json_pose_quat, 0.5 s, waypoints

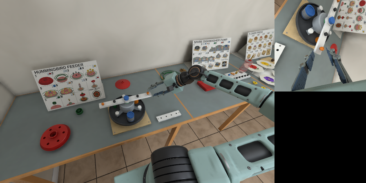R 462 -149 201, 48 50 -73, 50 53 69, 46. Base. Camera -3 110 726, 67 -22 -71, -31 -95 0
{"arm": {"position": [0.462, -0.149, 0.201], "rotation": [0.139, 0.344, 0.863, 0.343], "gripper": 0.046}, "base": [0.000, 0.000, 0.000]}

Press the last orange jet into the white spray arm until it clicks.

{"arm": {"position": [0.449, -0.147, 0.189], "rotation": [0.241, 0.415, 0.757, 0.443]}}
